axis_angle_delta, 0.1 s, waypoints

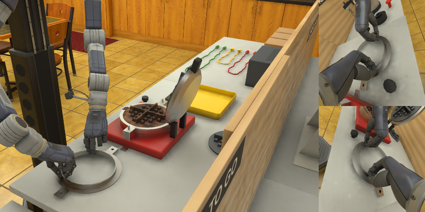R 422 -399 824, 0 0 -100, 50 87 0, 0, tips 16 40 124, 24 53 125, 6 53 125, -10 43 56, -22 42 51. L 420 -248 826, -1 0 -100, -50 87 1, 0, tips 16 -42 124, 23 -54 125, 6 -54 124, -10 -43 56, -22 -42 51. Base. Camera 1046 -929 1484, -42 78 -47, 87 48 3

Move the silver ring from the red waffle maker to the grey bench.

right position: 0.0 0.0 -0.6; rotation: -0.29 -0.37 0.88 1.0; gripper: 0.0; thumb: 0.5 3.8 -2.2; index: -0.5 -1.9 -0.9; middle: -0.2 -2.0 -1.3; ring: 0.0 0.0 0.0; little: 0.1 -0.1 0.1
left position: 0.1 0.0 -0.5; rotation: -0.12 -0.31 0.94 1.0; gripper: 0.1; thumb: 0.5 -3.9 -2.4; index: -0.4 2.1 -1.1; middle: -0.2 1.8 -1.1; ring: 0.0 0.0 0.0; little: 0.0 0.0 0.0
base: 0.0 0.0 0.0
